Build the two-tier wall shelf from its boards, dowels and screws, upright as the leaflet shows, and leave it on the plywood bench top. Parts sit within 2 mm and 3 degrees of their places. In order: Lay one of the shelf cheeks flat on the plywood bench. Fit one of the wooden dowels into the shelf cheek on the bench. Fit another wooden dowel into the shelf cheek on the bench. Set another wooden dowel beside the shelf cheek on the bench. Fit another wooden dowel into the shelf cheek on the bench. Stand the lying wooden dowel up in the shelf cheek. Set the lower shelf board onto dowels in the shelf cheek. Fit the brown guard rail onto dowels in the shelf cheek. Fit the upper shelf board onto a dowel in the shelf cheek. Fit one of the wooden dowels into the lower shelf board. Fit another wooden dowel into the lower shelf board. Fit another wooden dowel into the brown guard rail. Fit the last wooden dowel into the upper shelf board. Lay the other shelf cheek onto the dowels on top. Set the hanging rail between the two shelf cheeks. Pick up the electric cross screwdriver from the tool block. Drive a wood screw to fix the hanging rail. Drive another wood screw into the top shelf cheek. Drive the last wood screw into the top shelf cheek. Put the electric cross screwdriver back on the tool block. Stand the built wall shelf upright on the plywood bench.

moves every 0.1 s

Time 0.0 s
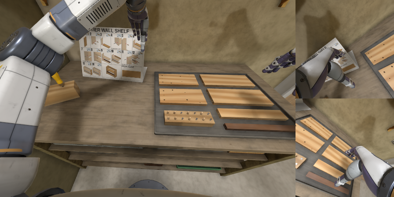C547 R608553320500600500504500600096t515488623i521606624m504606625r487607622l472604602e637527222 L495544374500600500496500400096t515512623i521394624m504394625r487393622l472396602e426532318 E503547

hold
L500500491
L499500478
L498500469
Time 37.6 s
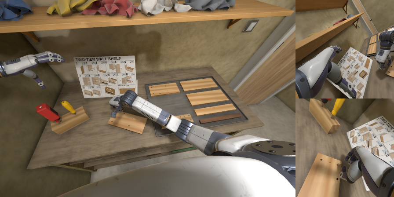C552 R451650344493599507414490551009t517530606i518564608m506544573r490540566l479539559e547623297 L393580346540584536438554443096t515531612i521376612m504376613r487375609l471379588e363568239 E486552

R545485494497502501500l500500501e542500500
R550496494497503501500m500500501e548501496
R552500494496504501500
R552501492495505500500
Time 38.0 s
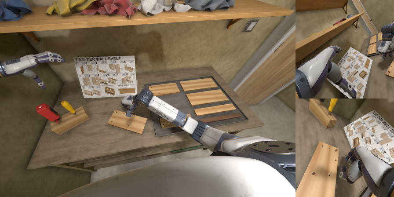C552 R471648342491600502417491555009t517530606i518564608m506544574r490540566l478539559e565623295 L393579346540584536438554443096t515531612i521376612m504376613r487375609l471379588e363568238 E486552

R551501492496506500500
R551501491496507499500
R551501490496509498500
R551500489497511498500
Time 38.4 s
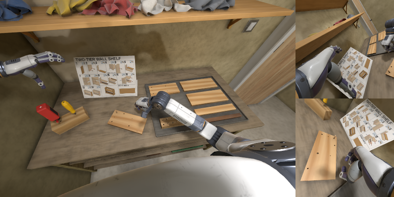C552 R492648338492600498424495565009t517530606i518564608m506544574r490540566l478539559e583623287 L393579346540584536438554443096t515531612i521376612m504376613r487375609l471379588e363568238 E486552

R551499487498513497500
R550498486499515496500
R548497485499515496500
R544497486500515496500
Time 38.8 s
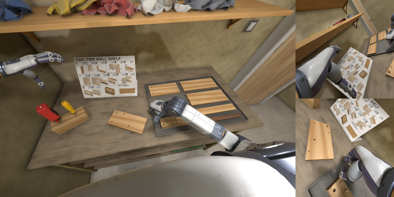C552 R513647332496600498439499579009t517530606i518564608m506544574r490540566l478539559e599619276 L393579346540584536438554443096t515531612i521376612m504376613r487375609l471379588e363568239 E486552

R540500487501513496500
R529506490501510497500
R518515494501506498500
R508516498500503499500
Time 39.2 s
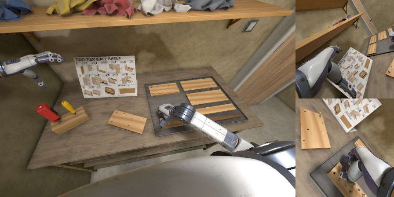C552 R524650328499600500450500586009t517530606i518564608m506544574r490540566l478539559e607616267 L393579346540584536438554443096t515531612i521376612m504376613r487375609l471379588e363568239 E486552

R502510499
hold
hold
hold
R500504500
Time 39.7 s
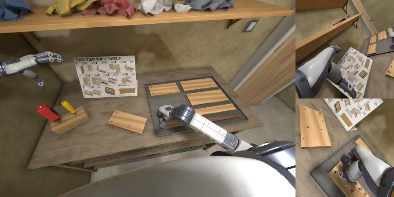C552 R524652328500600500450500587009t517530606i518564608m506544574r490540566l478539559e607616266 L393579346540584536438554443096t515531612i521376612m504376613r487375609l471379588e363568239 E486552

R500509500
R500511500
R500510500501500499500
R500510500
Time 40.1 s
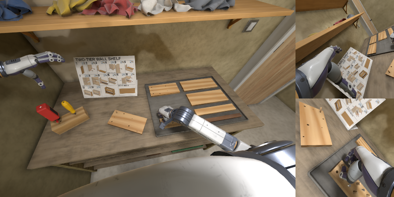C552 R524656328500600500450500587009t517530606i518564608m506544574r490540566l478539559e607617264 L393579346540584536438554443096t515531612i521376612m504376613r487375609l471379588e363568238 E486552

R500509500
R500505500
hold
hold
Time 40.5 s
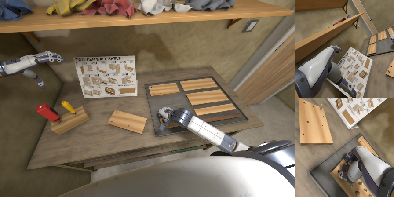C552 R524658328501600500450500587009t517530606i518564608m506544574r490540566l478539559e607617264 L393579346540584536438554443096t515531612i521376612m504376613r487375609l471379588e363568239 E486552

hold
Rt500505500i500495500
hold
Ri500495500
Ri500495500
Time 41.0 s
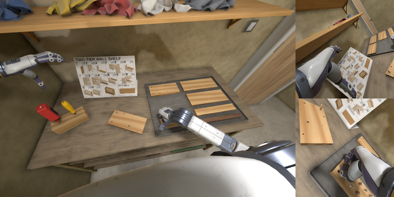C552 R524658328501600500450500587002t517535606i518559608m506544574r490540566l478539559e607617264 L393579346540584536438554443096t515531612i521376612m504376613r487375609l471379588e363568239 E486552

Rt500501500i501495500
Rt500497500i501495500
Rt500496500i501495499
Rt500501499i500499499
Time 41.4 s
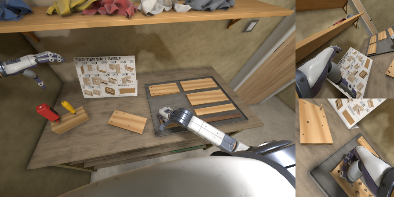C552 R524658328501600500450500587002t517532606i519553608m506544574r490540566l478539559e607617264 L393579346540584536438554443096t515531612i521376612m504376613r487375609l471379588e363568239 E486552

Rt501505499i500498498m500500497r500500497l501501498
Rt501504499i500500499
R500499500i500498499m500500497r500500497l501500497
R500495500m500500497r500500497l500500498
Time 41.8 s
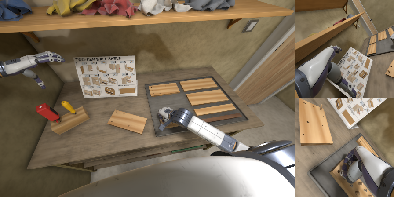C552 R524658328501600500450500587000t518535606i519554608m507544571r490540563l479539557e607617264 L393579346540584536438554443096t515531612i521376612m504376613r487375609l471379588e363568239 E486552

R500491500t500501500m500500497r500501498
R500488500r500501498l500501499
R500486500
R500483500
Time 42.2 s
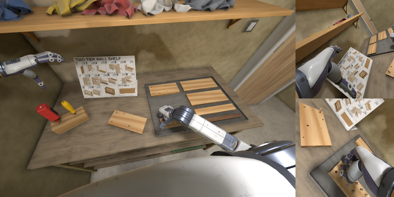C552 R524652328501600500450500587000t518535606i519554608m507544569r490541561l479540555e607617265 L393579346540584536438554443096t515531612i521376612m504376613r487375609l471379588e363568239 E486552

R499481500
R498479501499499500500
R487482502498496501500
R469490505496490502500
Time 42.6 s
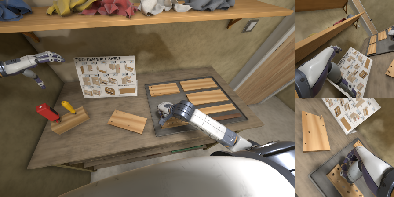C552 R520645329500600499446501584000t518535606i519554608m507544569r490541561l479540555e606616270 L393579347540584536438554443096t515531612i521376612m504376613r487375609l471379588e363568239 E486552

R455498507494487503500
R450502508493486503500t500502499i501497498m500500499
R449504506494486503500l500500499
R450504505496487503500t500503499i501496498m500500499r500501499
